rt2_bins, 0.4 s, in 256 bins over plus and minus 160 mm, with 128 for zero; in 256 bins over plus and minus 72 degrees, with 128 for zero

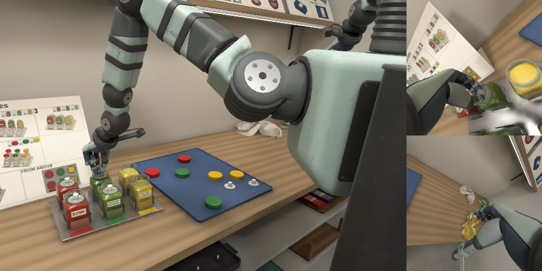R 462 -104 396, 0 0 -100, 100 0 0, 81, tips 13 -10 103, 18 89 104, 3 90 105, -11 90 102. L 326 574 95, 0 0 -100, -61 -79 0, 4, tips 12 -29 104, 20 -49 106, 5 -44 104, -9 -36 47. Base. Camera -428 333 485, 94 -6 -33, -4 -100 7

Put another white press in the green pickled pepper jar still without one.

0 128 128 128 128 128 128 0 128 128 128 128 128 128 128 128 128 128 128 128 128 128 129 128 128 128 242 126 136 130 129 122 130 128 128 128 128 128 128 128 128 128
